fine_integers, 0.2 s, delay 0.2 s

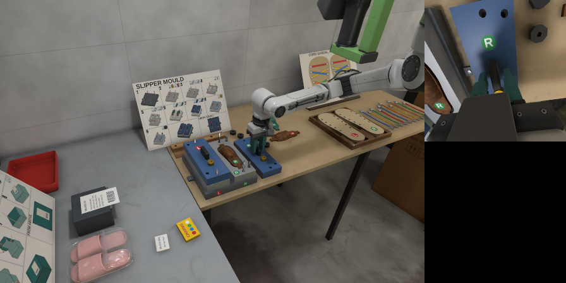R 710 227 31, 0 0 -100, 5 -100 0, 32. Base. Camera -56 762 717, 75 -32 -58, -39 -92 1
71005,22697,3069,31396,780,-5,3181,0,0,0

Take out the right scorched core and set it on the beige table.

71234,25193,8166,30328,8210,11,7181,-6,-2,0
